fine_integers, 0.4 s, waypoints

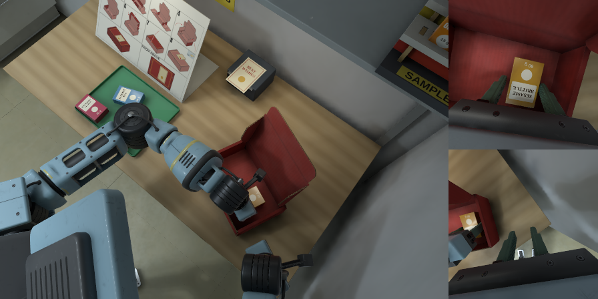R 593 -52 131, 27 4 -96, 11 -99 -1, 30. L 607 134 27, 30 4 -95, 13 -99 0, 67. Base. Camera 450 -45 1003, 15 34 -93, 94 -34 3
59257,-5196,13132,-30850,-1718,-4213,2992,60654,13428,2725,-30738,-2000,-4754,6749,0,0,0

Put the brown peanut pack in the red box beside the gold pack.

59254,-5193,13136,-30850,-1720,-4214,2992,60269,13468,7074,-30739,-1996,-4748,6749,-5,-16,-1
